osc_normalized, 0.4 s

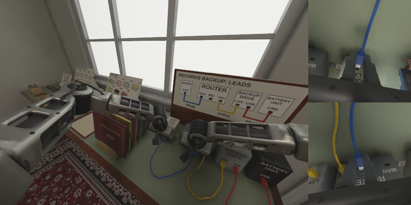R 481 -47 65, 31 -8 -95, 23 97 -1, 15. L 515 115 65, 28 -6 -96, 19 98 0, 15. Base. Camera 125 30 522, 82 29 -50, 33 -94 0

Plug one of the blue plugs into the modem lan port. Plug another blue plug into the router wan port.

[0.009, 0.002, -0.089, 0.003, -0.010, 0.016, 1.00, 0.006, -0.009, -0.088, 0.002, -0.001, -0.014, 1.00, 0.000, 0.000, 0.000]
